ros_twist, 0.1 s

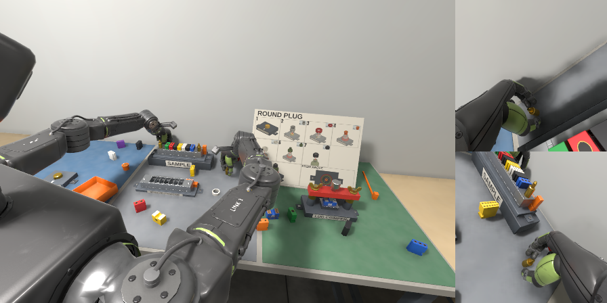R 683 -53 899, -1 0 -100, 71 71 -1, 27, tips 15 26 125, 24 68 125, 6 67 125, -10 40 66, -21 40 59. L 734 296 904, 1 -1 -100, -97 -25 0, 26, tips 15 -26 125, 23 -68 125, 6 -68 125, -10 -41 66, -21 -39 60. Base. Camera -27 -326 1463, 79 31 -52, 37 -93 2

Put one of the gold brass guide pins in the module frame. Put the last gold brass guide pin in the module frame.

right_twist: {linear: {x: 0.000, y: 0.000, z: 0.000}, angular: {x: 0.00, y: 0.00, z: 0.00}}
right_gripper: {position: 0.016}
right_thumb: {thumb_x: 0.001, thumb_y: 0.010, thumb_z: 0.001}
right_index: {index_x: 0.000, index_y: -0.009, index_z: 0.000}
right_middle: {middle_x: 0.000, middle_y: 0.000, middle_z: 0.000}
right_ring: {ring_x: 0.000, ring_y: 0.000, ring_z: 0.000}
right_little: {little_x: 0.000, little_y: 0.000, little_z: 0.000}
left_twist: {linear: {x: 0.000, y: 0.000, z: 0.000}, angular: {x: 0.00, y: 0.00, z: 0.00}}
left_gripper: {position: 0.016}
left_thumb: {thumb_x: 0.000, thumb_y: 0.000, thumb_z: 0.000}
left_index: {index_x: 0.000, index_y: 0.000, index_z: 0.000}
left_middle: {middle_x: 0.000, middle_y: 0.016, middle_z: 0.001}
left_ring: {ring_x: 0.000, ring_y: 0.000, ring_z: 0.000}
left_little: {little_x: 0.000, little_y: 0.000, little_z: 0.000}
cmd_vel: {linear: {x: 0.000, y: 0.000}, angular: {z: 0.00}}
